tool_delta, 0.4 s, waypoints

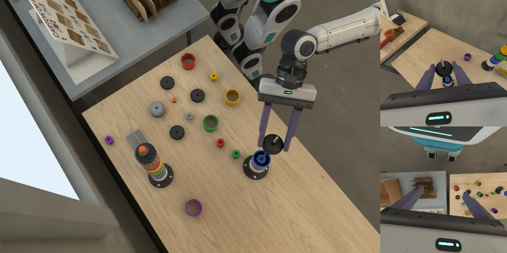R -18 650 840, 0 100 0, 41 0 -91, 128. L 184 820 232, -13 70 -70, -98 0 19, 55. Base. Camera 1132, -4 94 33, 100 4 0

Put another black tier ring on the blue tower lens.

R500500501 L438500561500500499496 B500500500
